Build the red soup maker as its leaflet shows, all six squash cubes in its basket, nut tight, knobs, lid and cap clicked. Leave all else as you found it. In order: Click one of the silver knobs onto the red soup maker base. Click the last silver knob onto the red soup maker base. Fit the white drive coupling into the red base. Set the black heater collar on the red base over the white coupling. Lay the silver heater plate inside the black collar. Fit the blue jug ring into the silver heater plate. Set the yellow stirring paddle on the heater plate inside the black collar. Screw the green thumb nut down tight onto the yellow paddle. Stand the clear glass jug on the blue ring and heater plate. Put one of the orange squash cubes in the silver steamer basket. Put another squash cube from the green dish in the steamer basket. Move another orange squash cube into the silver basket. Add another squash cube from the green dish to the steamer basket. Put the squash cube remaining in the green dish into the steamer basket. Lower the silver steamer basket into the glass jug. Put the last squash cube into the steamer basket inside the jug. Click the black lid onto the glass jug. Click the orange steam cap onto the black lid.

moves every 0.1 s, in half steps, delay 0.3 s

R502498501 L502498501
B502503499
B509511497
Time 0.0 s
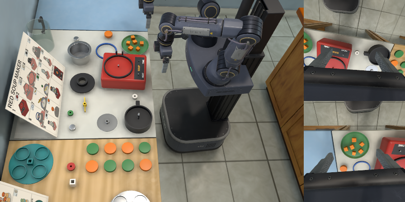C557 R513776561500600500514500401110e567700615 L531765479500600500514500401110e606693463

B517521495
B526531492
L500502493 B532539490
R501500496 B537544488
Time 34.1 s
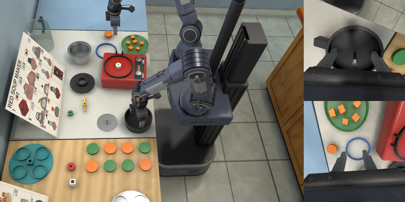C557 R472790551500600500514500401041e541703577 L507818433500600500531500405095e551696420

hold
L502476501499500502506
L499450504
L493424520
L486416539500502500500
L475420559
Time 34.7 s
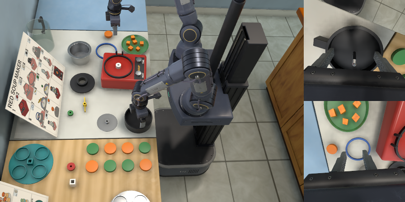C557 R472790551500600500514500401041e541703577 L508817433500600500531500405103e553695420

L471430576500502500500
L468442586500504500500
L466450592
L463458595502504501500
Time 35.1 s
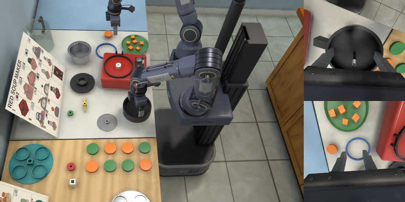C557 R472790551500600500514500401041e540703577 L503798443500600500530500405103e561693421

L462462597
L463466595500504500500
L463470595
L463472600502504501500
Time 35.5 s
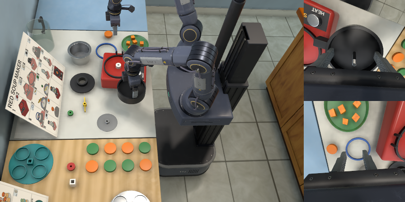C557 R472790551500600500514500401041e540703577 L496790460500600500528500404103e556693426

L463478595
L465486594502502501500
L466498585
L477512560502502501500
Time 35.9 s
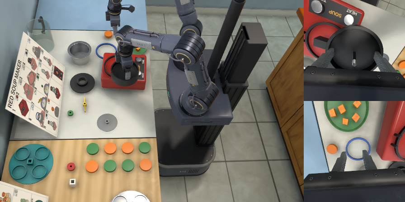C557 R472790551500600500514500401041e541703577 L487783483500600500525500403103e543696441

L488520533
L497514510
hold
hold
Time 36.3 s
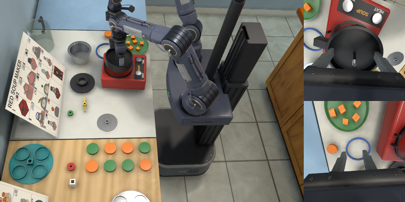C557 R472790551500600500514500401041e541703577 L480784499500600500524500403103e536700451

hold
hold
L502508497
L504520498501500498500
L504522498
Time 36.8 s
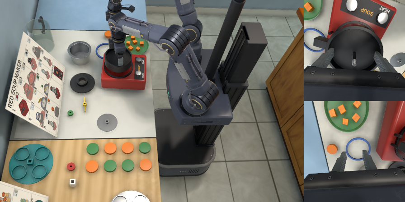C557 R472790551500600500514500401041e541703577 L480786500500600500524500403103e536701451

L501516498
L501514498
L501510498
hold
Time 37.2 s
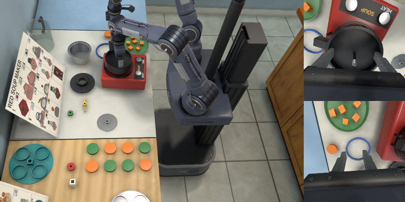C557 R472790551500600500514500401041e541703577 L480790500501600501524500403103e535701452

hold
L504496498
hold
hold
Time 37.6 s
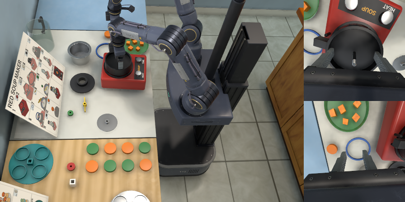C557 R472790551500600500514500401041e541703577 L480792500501600501524500403103e534702452

L501504498
L502512497
L502514497
L503510500
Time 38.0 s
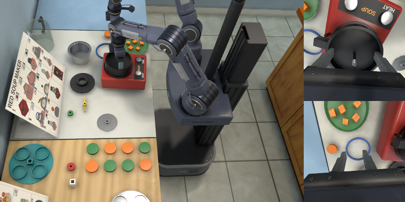C557 R472790551500600500514500401041e541703577 L480792500501600501524500403103e534702452

L504504498
L504502498
hold
hold
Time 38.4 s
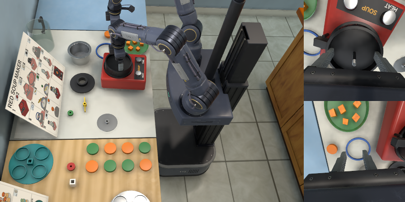C557 R472790551500600500514500401041e541703577 L480795500501600500524500403103e533703453

L502502497500500500490
L502502497500500500490
L502502497500500500490
hold
L503500500500500500497
hold
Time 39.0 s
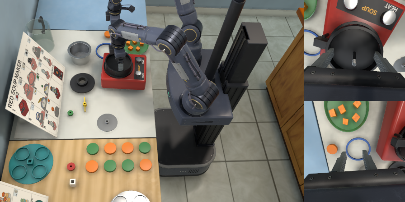C557 R472790551500600500514500401041e541703577 L480795500501600500524500403097e533703453

L503486500
L502464497
L501436496502500501460
L498414493502502501460
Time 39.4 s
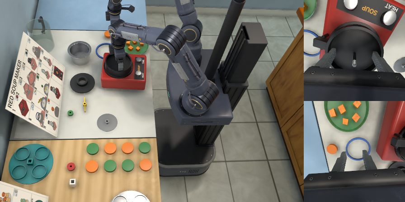C557 R472790551500600500514500401041e541703577 L480795500501600500524500403090e533703453

L489408482500502500466
L477412468498502499500
L461440448500502500500
L449478432500504500500
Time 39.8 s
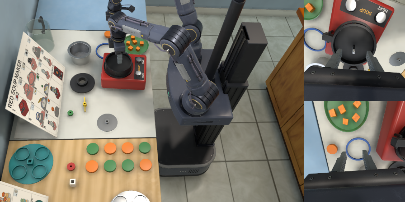C557 R472790551500600500514500401041e541703577 L479779498500600501523501403047e537700449

R501498498 L443514419
L444536418500502500500
L452548414499504502500
L463552412499504502500
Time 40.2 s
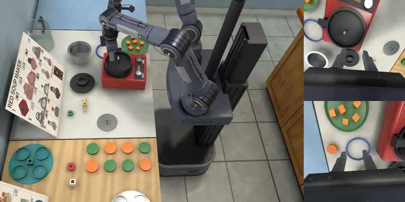C557 R472790551500600500514500401041e541703577 L469773485501600501521501402042e535701444

L477554408500504500500
L491554403500504500500
L505550406
L520550407499502502500
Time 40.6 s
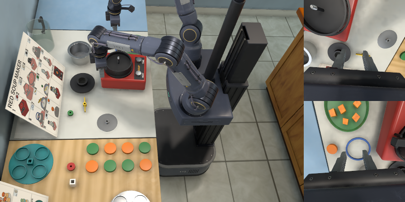C557 R472790551500600500514500401041e541703577 L461782469500600500519500402042e531703440

L529552409499504502500
L533554410
L531556418500502500500
L530564427500502500500
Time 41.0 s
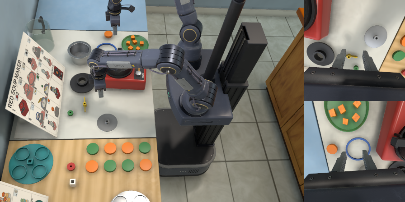C557 R472790551500600500514500401041e541703577 L463795447500600500516500401042e532703428

L523560447
L513548470
L507532488
L502514497
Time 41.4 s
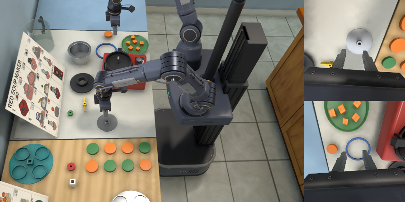C557 R472790551500600500514500401041e541703577 L469808432500600500515500401042e533705421

hold
L503498500
hold
hold
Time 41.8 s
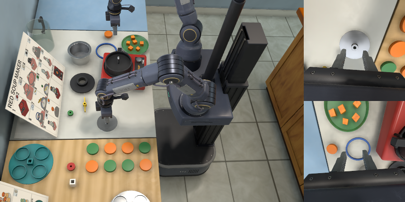C557 R472790551500600500514500401041e541703577 L470813430500600500515500401042e531706421

L501514498
L501530498
L503540500
L502538501
L500534500
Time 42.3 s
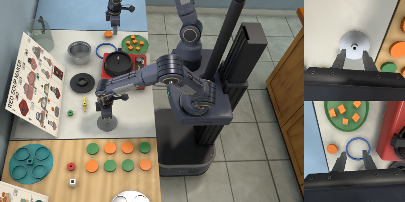C557 R472790551500600500514500401041e541703577 L470816430500600500515500401042e529707421

L501526498
L503514500
hold
hold
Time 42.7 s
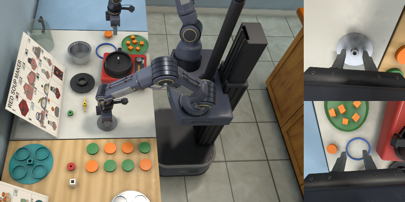C557 R472790551500600500514500401041e541703577 L469823430500600500515500401042e526710421

L502498501500502500460
L502498501500502500460
L501498498500500500460
hold
L501498498500500500460
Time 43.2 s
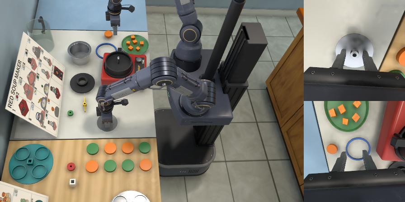C557 R472790551500600500514500401041e541703577 L470824430500600500514500401042e525711421

hold
L502498501
hold
hold
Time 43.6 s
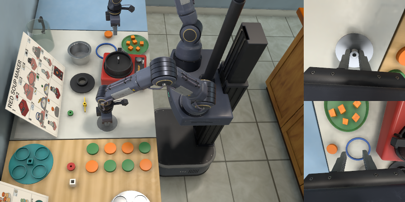C557 R472790551500600500514500401041e541703577 L470824430500600500514500401022e525711421

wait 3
L502474501
L504446505
L506420522
L509408542
L509406562
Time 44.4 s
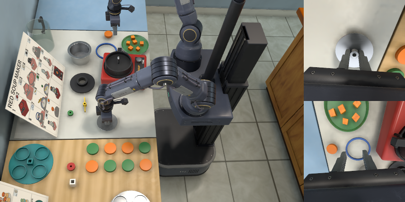C557 R472790551500600500514500401041e541703577 L470821430500600500514500401022e526710421

L512418574
L515428584500500500500
L517434590
L518438596
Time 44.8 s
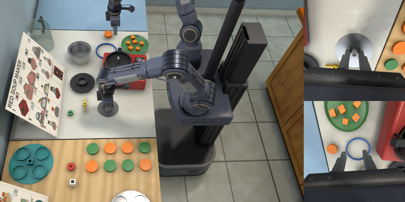C557 R472790551500600500514500401041e541703577 L471800442500600500514500401022e536701425

L518442599
L517446600
L517450600
L517452600
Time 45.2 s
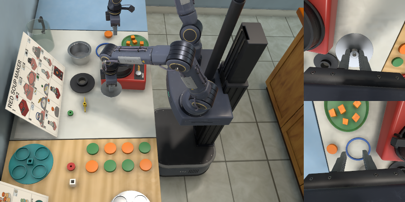C557 R472790551500600500514500401041e541703577 L474789460500600500514500401022e540699430

L519456604
L518466599
L517478593
L512498567
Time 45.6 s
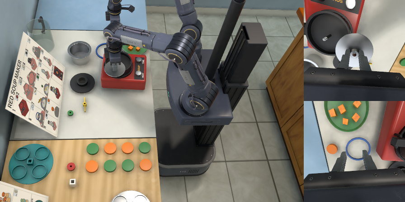C557 R472790551500600500514500401041e541703577 L477778482500600500514500401022e540698439

L508514539
L504514515
hold
hold
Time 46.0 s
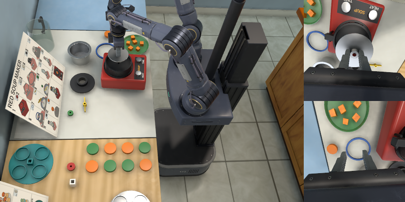C557 R472790551500600500514500401041e541703577 L480776499500600500514500401022e538699449

hold
hold
L502498497
L504498495
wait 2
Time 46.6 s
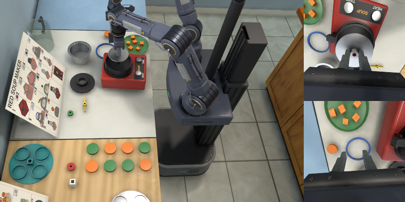C557 R472790551500600500514500401041e541703577 L480777500500600500514500401022e537700450

hold
L502510497
L501524496
L501526496
L501516498
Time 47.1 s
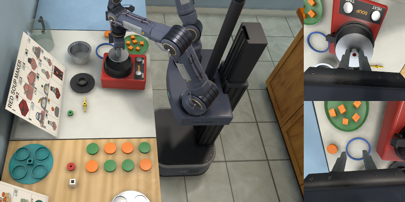C557 R472790551500600500514500401041e541703577 L480778500500600500514500401022e537700450

L503508500
hold
hold
hold
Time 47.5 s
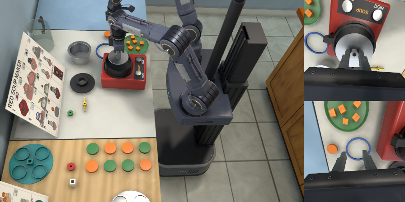C557 R472790551500600500514500401041e541703577 L480782500500600500514500401022e536700450

L502514497e491506496
L502534497
L501544498
L503550500
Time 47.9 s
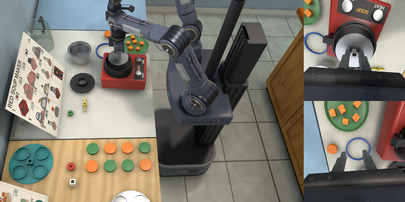C557 R472790551500600500514500401041e541703577 L480784500500600500514500401022e535701450

L501542498
L504520498
L504506498
hold
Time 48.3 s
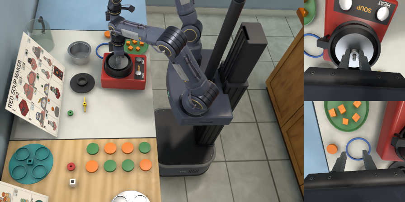C557 R472790551500600500514500401041e541703577 L480794500500600500514500401022e533703451

L501498498
hold
L501498498500500500512
hold
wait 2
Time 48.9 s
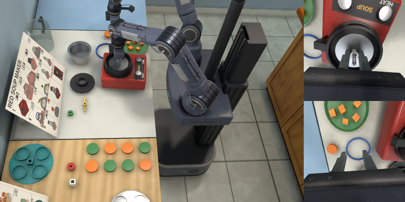C557 R472790551500600500514500401041e541703577 L480795500500600500514500401022e532703451

R501496498 L504494498
R498488496 L504474498
R492482494500500500529 L502448497
R481500488 L501420488
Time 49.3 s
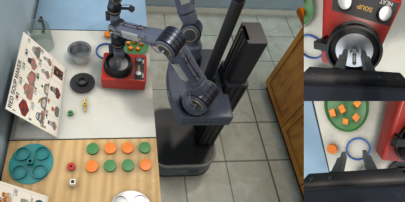C557 R472790551500600500514500401041e541703577 L480794500500600500514500401034e532703451

R474530485e456524505 L502404474
R468558483 L500412447
R465572484 L499434419
R468576483 L499466399
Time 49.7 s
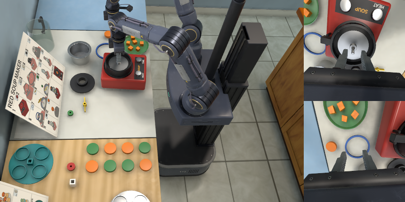C557 R469790549500600500514500401041e539704576 L480782498500600500514500401034e535701449

R477574488 L500494390
R486558492 L499516389
R495540496 L499528389
R500518497 L499536392
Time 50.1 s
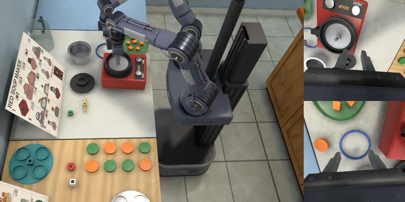C557 R461806546500600500514500401070e526711576 L479770481500600500514500401034e542697439

L498542393
L499550402
L499556414
L501552443
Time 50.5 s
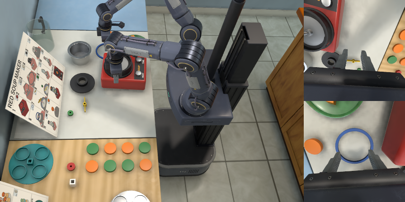C557 R460813546500600500514500401070e521715576 L479777457500600500514500401034e547695428

L502540471
L502522487
hold
L503500500
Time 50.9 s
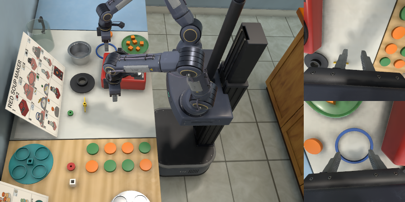C557 R460813545500600500514500401070e521715576 L478789442500600500514500401034e547697423

hold
R503500500
R502514501
R500528500
R500538500
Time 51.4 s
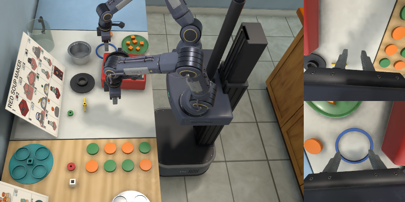C557 R460813545500600500514500401070e521715576 L479790441500600500514500401034e547697422

R501540498
R503534500
R503526500500500500517
R503512500
